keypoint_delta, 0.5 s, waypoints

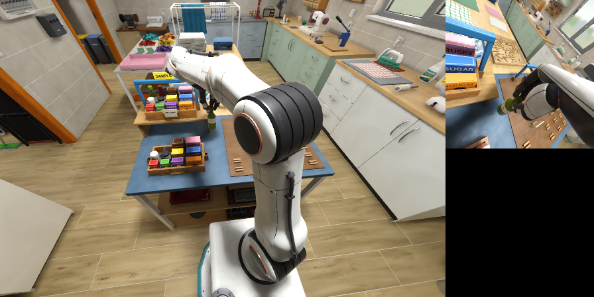R -62 447 651, 2 100 2, 60 -3 80, 13, tips 21 50 176, 34 84 178, 9 85 177, -14 60 80, -31 59 72. Base. Camera 686, 0 76 65, 100 0 0

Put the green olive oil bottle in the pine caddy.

R323460419507500507490501487t502520494i497490497m500492496r500500500l501500500 B500500500
